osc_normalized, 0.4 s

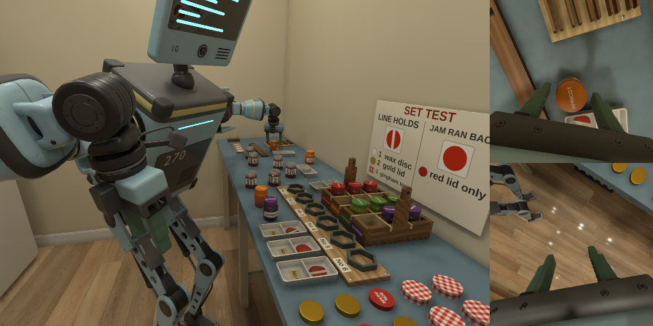R 406 -407 225, 2 19 -98, 99 -10 0, 55. L 82 835 69, -5 25 -97, 98 18 -1, 68. Base. Camera 706 -630 460, -47 82 -32, 87 49 -1

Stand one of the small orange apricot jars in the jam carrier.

[0.000, 0.000, 0.000, 0.000, 0.000, 0.000, 0.00, 0.000, 0.000, -0.005, 0.000, 0.000, 0.000, 0.50, 0.000, 0.000, 0.000]
